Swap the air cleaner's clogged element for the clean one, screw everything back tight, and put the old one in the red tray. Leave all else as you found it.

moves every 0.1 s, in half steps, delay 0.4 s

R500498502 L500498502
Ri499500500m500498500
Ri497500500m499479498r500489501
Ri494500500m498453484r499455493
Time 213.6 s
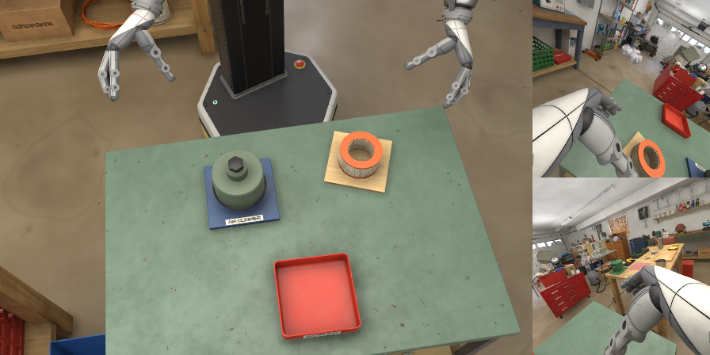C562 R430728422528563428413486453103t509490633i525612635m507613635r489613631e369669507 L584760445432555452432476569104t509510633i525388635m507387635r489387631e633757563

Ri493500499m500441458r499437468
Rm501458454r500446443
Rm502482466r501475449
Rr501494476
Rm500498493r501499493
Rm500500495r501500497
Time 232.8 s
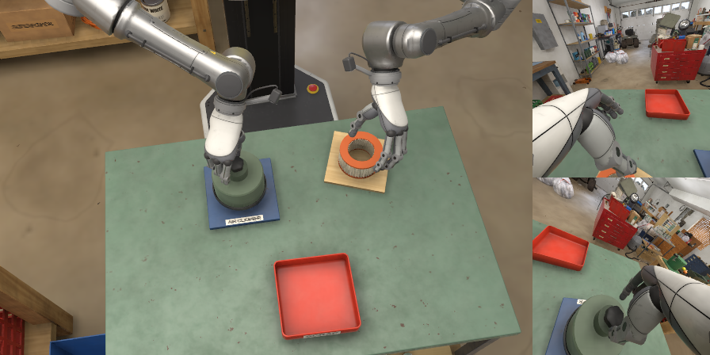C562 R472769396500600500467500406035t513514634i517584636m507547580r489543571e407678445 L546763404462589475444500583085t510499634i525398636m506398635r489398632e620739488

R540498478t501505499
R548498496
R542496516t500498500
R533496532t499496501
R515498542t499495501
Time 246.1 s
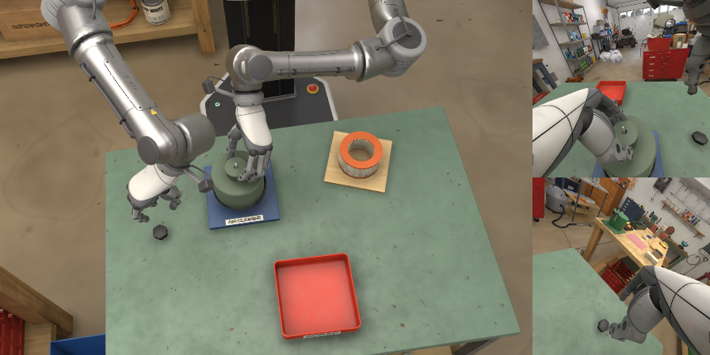C562 R436765368500600500409500459028t514520634i516582636m507547580r489544571e406686442 L476775400463589474443500582043t513481634i525422636m507422635r489429631e564739456

Rt502510500 L500458502t503466491i498522494m500511497r500502500e495484497
Rt501508501i500494500 L500458502t502468491i498521494r500501500e495482497
Rt500502501i500495500 L502458502t501475494i498517495m499509497r500500501
Rt500503500 L503458504t502471493i497518495r500497501e504468497
Rt500507498i501491498 L503456504t503468491i497520494m499511497e505452497
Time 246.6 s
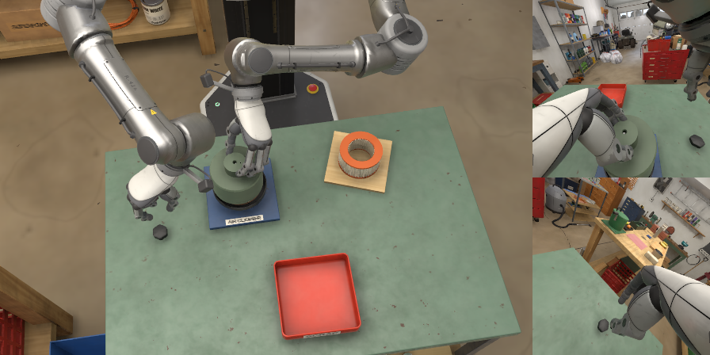C562 R436766368500600500409500459015t515528634i516572636m507547580r489544571e406686442 L475768400463589474443500582042t513480634i526422636m507422635r489431630e563736455

Rt500502500i500499500 L503444504t503464490i497522494m500511497r500497500e504450497
Ri500501500 L508430500t503464490r500501500
L527422495500496500500t503464490r500503499
Rt500499500 L554426485500490500500t503464489r500504499
L581460476500486500500t503465489r500500499
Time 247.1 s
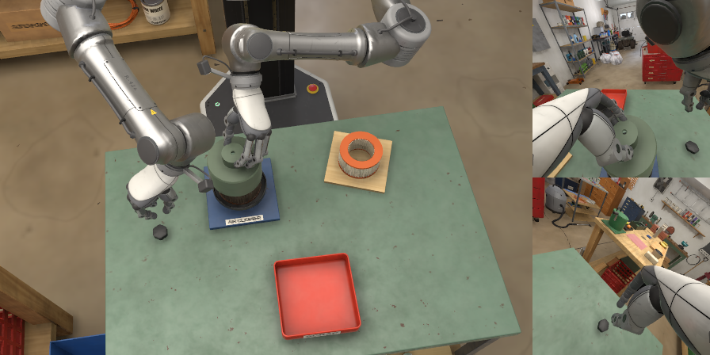C562 R436766368500600500409500459001t516537634i517562635m507547580r489544571e406686442 L475758400463589474443500582042t513481634i525423636m506422635r489430631e563728454

L594506471500484500500t503465489r500498501
L596544471500484500500t503465489m500512496r500498501e558538513
R505498505 L591562474500484500500t503465490r500501500
R518498517 L585572475500484500500t503465490r500501500
R535496530 L581574476500484500500t503465490
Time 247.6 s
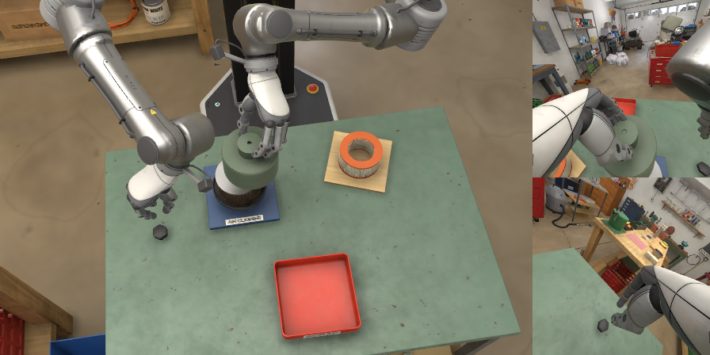C562 R436766368500600500409500459005t516535634i517565635m507547580r489544571e406686441 L488743396465589471437500578042t514480634i525422636m506422636r489432630e569717455

R552496547 L579576478500486500500t503465490r500499500
R564496555500502500500 L579578478500486500500t503465490r500498500
R558496547 L575582479498486500500t503465490
R542498535 L567582480498488500500t503465490r500501500e529552521
R522500520 L545572489500492500500t503465490r500503499e515548515
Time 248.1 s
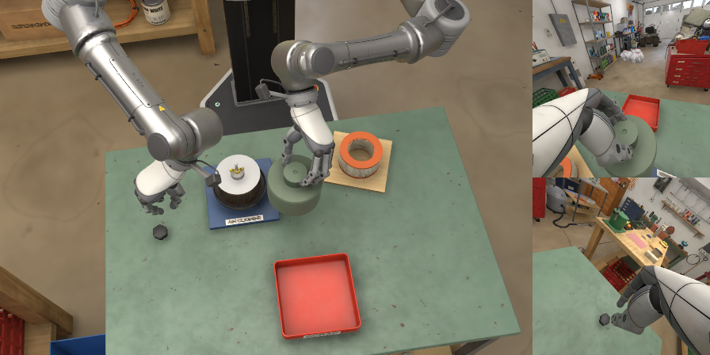C562 R441766372500600500409500459005t516535634i517565635m507547580r489544571e407685442 L511761388469589467426500568042t514480634i525422636m507422635r489431631e583727460

L522558496t503465490
L504540501t503465490r501500500
L501526504t503465490r500499501
Lt503465490
R500496502 L500500502t503465490r500499500
